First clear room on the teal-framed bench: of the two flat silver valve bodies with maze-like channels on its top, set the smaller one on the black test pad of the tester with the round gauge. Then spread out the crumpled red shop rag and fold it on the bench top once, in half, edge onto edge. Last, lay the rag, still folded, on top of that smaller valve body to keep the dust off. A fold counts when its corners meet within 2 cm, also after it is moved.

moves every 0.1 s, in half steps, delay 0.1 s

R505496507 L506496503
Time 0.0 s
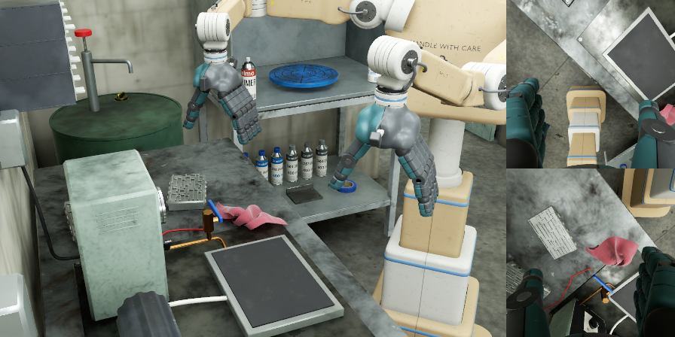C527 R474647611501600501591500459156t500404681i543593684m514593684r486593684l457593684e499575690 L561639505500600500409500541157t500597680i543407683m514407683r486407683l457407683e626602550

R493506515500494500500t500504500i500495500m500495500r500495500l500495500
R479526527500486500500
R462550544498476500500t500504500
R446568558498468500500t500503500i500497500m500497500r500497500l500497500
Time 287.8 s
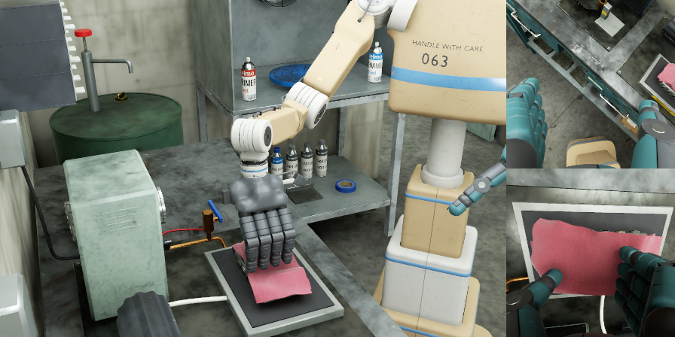C527 R498688524504599489535488407091t500439680i543556684m514556684r486556684l457556684e531631607 L619651486459582460414479546157t500597680i543407683m514407683r486407683l457407683e683652561

R490500500t500503501
R494500499
R498500500t500503501
Rt500502500
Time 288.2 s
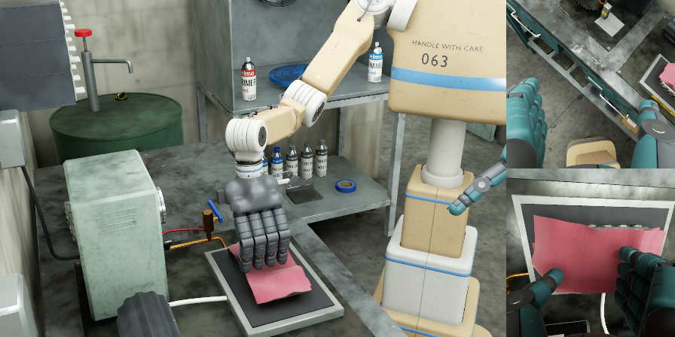C527 R496688524504599489535488407090t500441681i543556684m514556684r486556684l457556684e530629606 L619651486459582460414479546157t500597680i543407683m514407683r486407683l457407683e683653561

Rt500502500
hold
Rt500501500i500501500m500501500r500501500l500501500
R508500503t500499500i500502500m500502500r500502500l500502500
R515500505t500498500
R523500506t500497500
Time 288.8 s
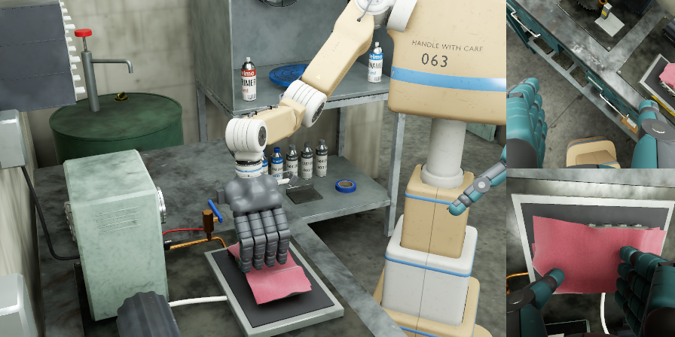C527 R496688524504599488535487407090t500441681i543557684m514557684r486557684l457557684e530629606 L619651486459582460414479546157t500597680i543407683m514407683r486407683l457407683e683653561

R527500507
R525502506t500497500
R523502506
R517502507
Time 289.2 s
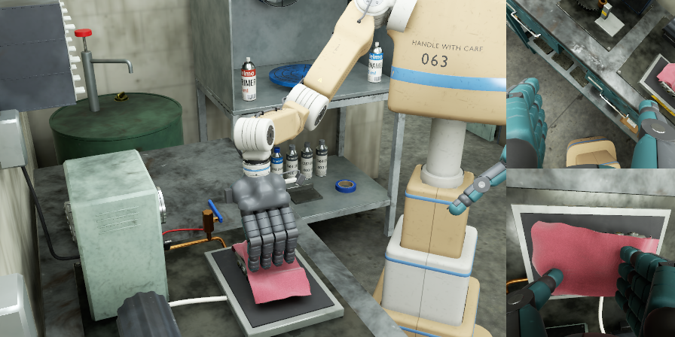C527 R501688525504599488536487407092t500439681i543558684m514558684r486558684l457558684e532632608 L619651486459582460414479546157t500597680i543407683m514407683r486407683l457407683e683653561

R511502506
hold
Rt500498500
hold
R504488503500498500500
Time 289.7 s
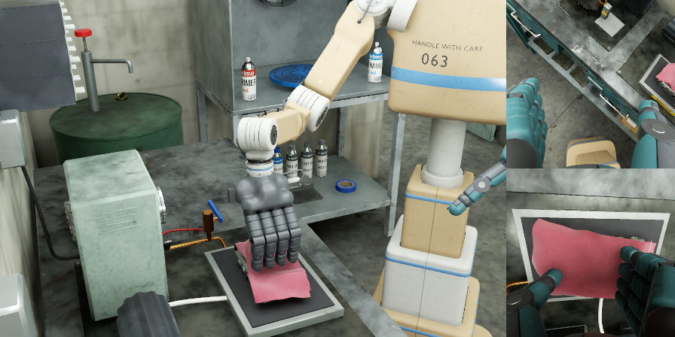C527 R502688525504599488536487407093t500438680i543558684m514558684r486558684l457558684e532634608 L619651486459582460414479546157t500597680i543407683m514407683r486407683l457407683e683653561

R504472503500492500500
R502460500500486500500t500505500i500496500m500496500r500496500l500496500
R500462500504480501500t500511500i500490500m500490500r500490500l500490500
R498470498504472503500t500512500i500489500m500489500r500489500l500489500
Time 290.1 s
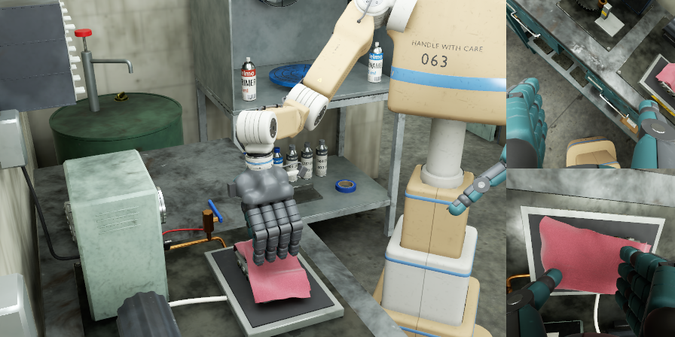C527 R502683525505599489543488410091t500439681i543556684m514556684r486556684l457556684e532632608 L619651486459582460414479546157t500597680i543407683m514407683r486407683l457407683e683653561

R498480498503460507500t500512500i500488500m500488500r500488500l500488500
R498490498505450509500t500512500i500488500m500488500r500488500l500488500
R498492498504448511500t500512500i500488500m500488500r500488500l500488500
R498492498502450511500t500512500i500488500m500488500r500488500l500488500
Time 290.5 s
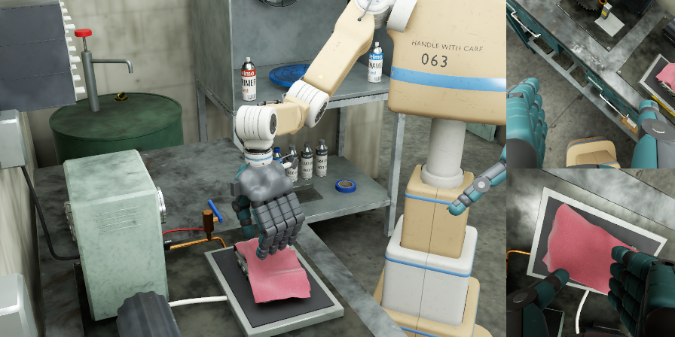C527 R501680524503600494569493428064t500451681i543542684m514542684r486542684l457542684e531628604 L619651486459582460414479546157t500597680i543407683m514407683r486407683l457407683e683653561

R500492498503448509500t500512500i500494500m500494500r500494500l500494500
R498492498505448509500t500501499i500499499m500499499r500499499l500499499
R498494498504448511500t500507498i500496499m500496499r500496499l500496499
R498496498502450511500t500502500i500497500m500497500r500497500l500497500
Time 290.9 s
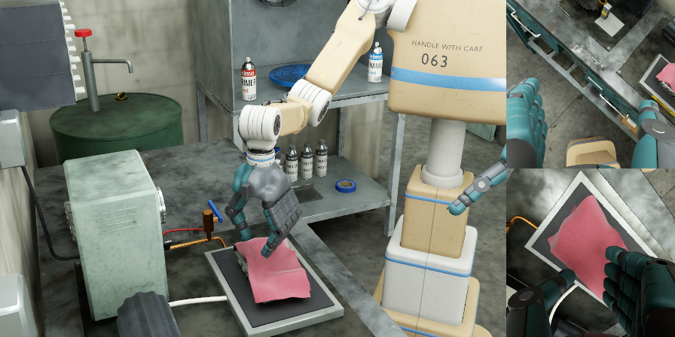C527 R500679523498600497591500459048t500460680i543534684m514534684r486534684l457534684e533627601 L619651486459582460414479546157t500597680i543407683m514407683r486407683l457407683e683653561

R498496500503448509500t500504500i500499500m500499500r500499500l500499500
R496494499503448509500t500514497i500495499m500495499r500495499l500495499
R496494497503450509500t500503500i500499500m500499500r500499500l500499500
R498494498505450509500t500507498i500496499m500496499r500496499l500496499
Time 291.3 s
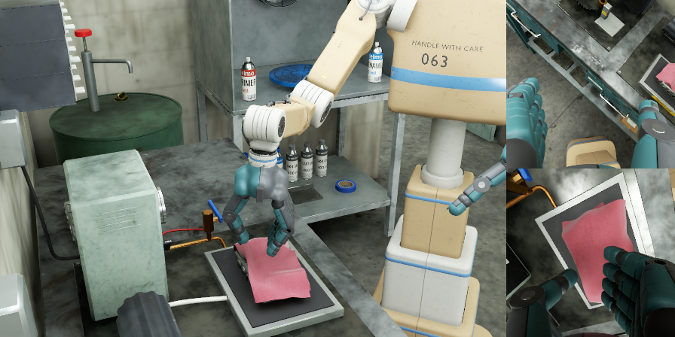C527 R498679522493600497600507497037t500467679i543530683m514530683r486530683l457530683e534627600 L619651486459582460414479546157t500597680i543407683m514407683r486407683l457407683e683653561

R498496498505452509500t500497501i500502500m500502500r500502500l500502500
R498496498503458509500
R500496500501470506500i500502501m500502501r500502501l500502501
R500496502499482504500
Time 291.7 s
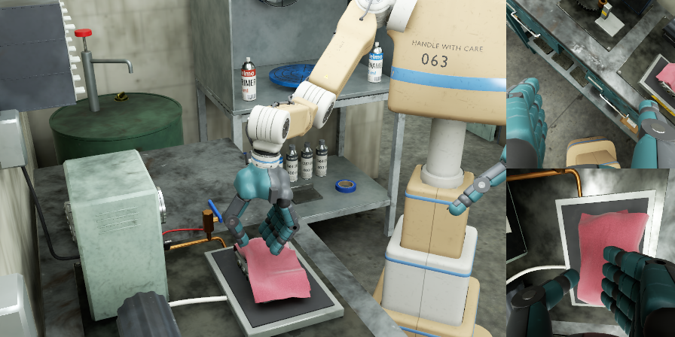C527 R497679521488599496594512530038t500467680i543531683m514531683r486531683l457531683e535628600 L619651486459582460414479546157t500597680i543407683m514407683r486407683l457407683e683653561

R501496504
hold
hold
R500504502499512506500t500501501i500497500m500497500r500497500l500497500
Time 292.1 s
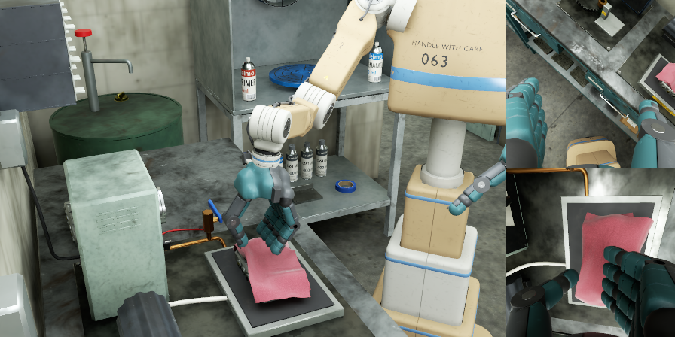C527 R497679521487599495593513535039t500466680i543531684m514531684r486531684l457531684e536629600 L619651486459582460414479546157t500597680i543407683m514407683r486407683l457407683e683653561

R496514501498524512500t500504501i500494500m500494500r500494500l500494500
R498520502496528513500
R498518500496526513500t500505500i500495500m500495500r500495500l500495500
R498516502496516510500t500503499i500498499m500498499r500498499l500498499
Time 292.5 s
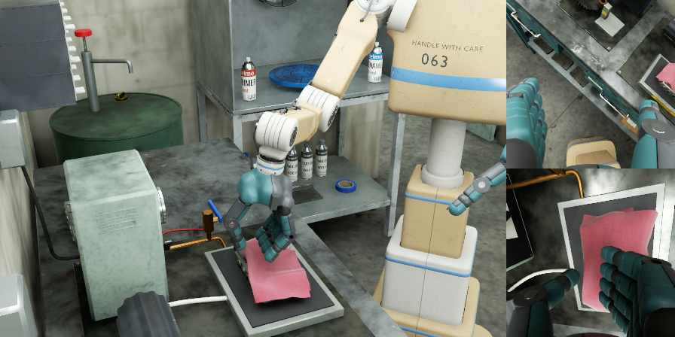C527 R496683521479598496596521520032t500469681i543526684m514526684r486526684l457526684e538631600 L619651486459582460414479546157t500597680i543407683m514407683r486407683l457407683e683653561

R498518502t500511497i500495499m500495499r500495499l500495499
R494516501t500503500i500499500m500499500r500499500l500499500
R490508498500496500500t500508497i500497499m500497499r500497499l500497499
R488500498t500499501i500501500m500501500r500501500l500501500
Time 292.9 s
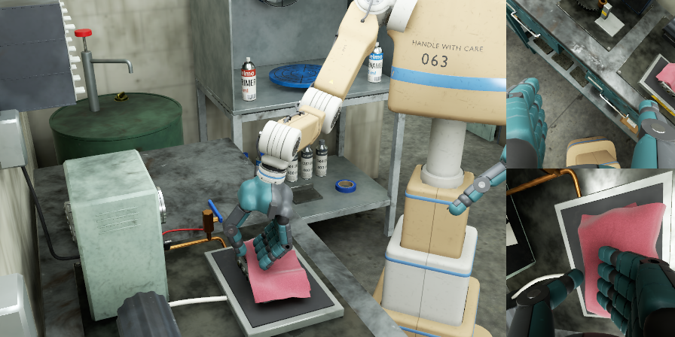C527 R494687520476597496596524516022t500475679i543523683m514523683r486523683l457523683e540632600 L619651486459582460414479546157t500597680i543407683m514407683r486407683l457407683e683653561

R488496498500496500500
R490494496500494500500
R490496496t500498501i500501501m500501501r500501501l500501501
R488496496498496502500
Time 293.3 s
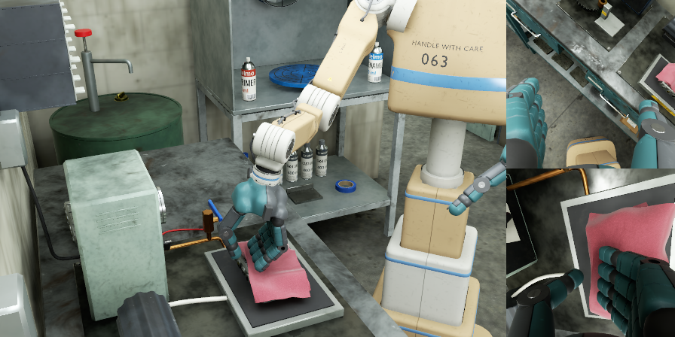C527 R492687519477597496595524519023t500474680i543523683m514523683r486523683l457523683e539630599 L619651486459582460414479546157t500597680i543407683m514407683r486407683l457407683e683653561

R488496498500494502500
R490496498500494500500
R490496496500494500500
R490496496500492500500
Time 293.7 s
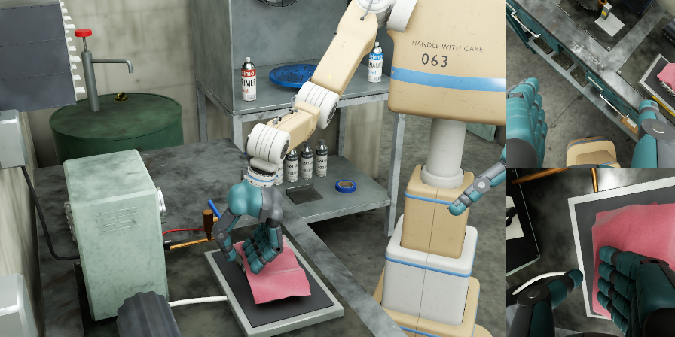C527 R489687518477597495595524522024t500474680i543524684m514524684r486524684l457524684e537627598 L619651486459582460414479546157t500597680i543407683m514407683r486407683l457407683e683653561

R490496498500490500500
R492496499498490500500
R492498499498490502500
R492498499500490502500
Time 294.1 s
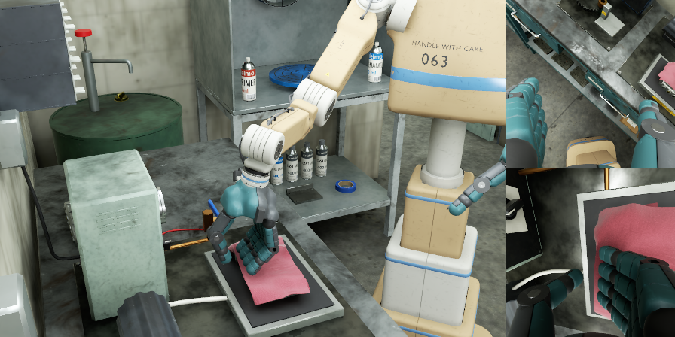C527 R486687516477597493593524529024t500474680i543524684m514524684r486524684l457524684e536625597 L619651486459582460414479546157t500597680i543407683m514407683r486407683l457407683e683653561

R492498499500490500500
hold
R502496502
hold
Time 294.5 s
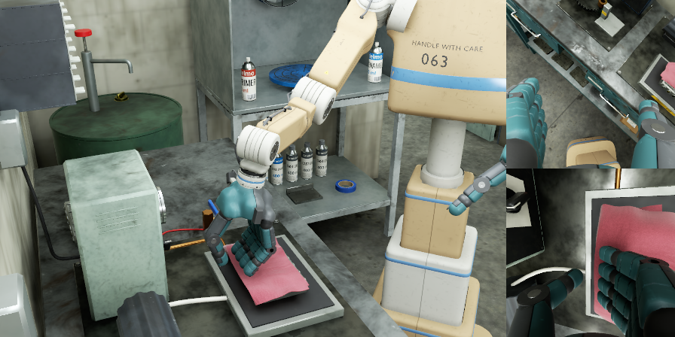C527 R484688516478597492591524534024t500474680i543524684m514524684r486524684l457524684e535624596 L619651486459582460414479546157t500597680i543407683m514407683r486407683l457407683e683653561

hold
R503496505500498500500
hold
R503488505
R505478507
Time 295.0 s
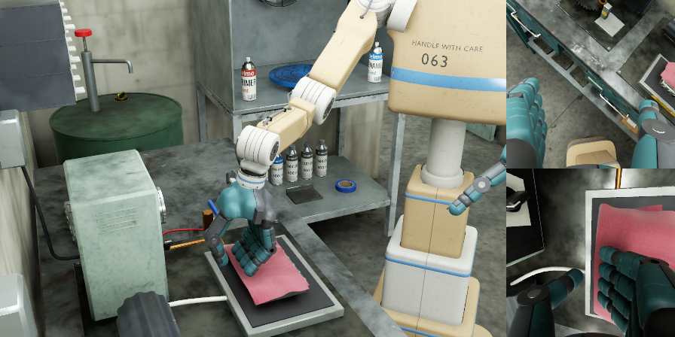C527 R484688516478597492591524535024t500474680i543524684m514524684r486524684l457524684e535624596 L619651486459582460414479546157t500597680i543407683m514407683r486407683l457407683e683653561

R507476517
R511484532500500502500
R514494537
R512502535498498500500
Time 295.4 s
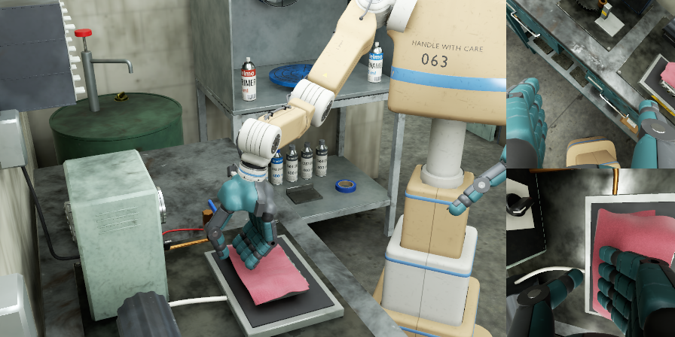C527 R485685519477597492591524535024t500474680i543524684m514524684r486524684l457524684e534627600 L619651486459582460414479546157t500597680i543407683m514407683r486407683l457407683e683653561

R510508526
R508516515
R505512507
hold
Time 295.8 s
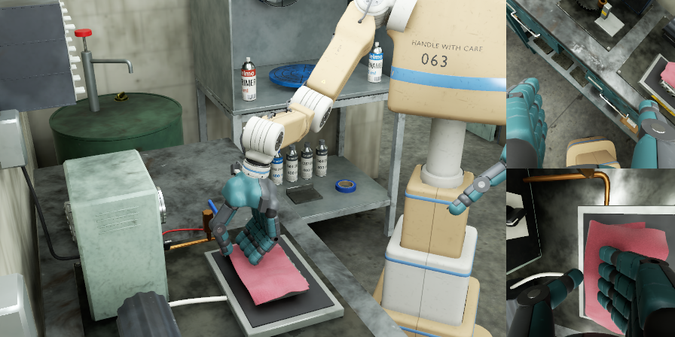C527 R487688524477597490590525535024t500474680i543524684m514524684r486524684l457524684e535634606 L619651486459582460414479546157t500597680i543407683m514407683r486407683l457407683e683653561

R504496503
hold
R504496503
R504498503
R504500501502502500500
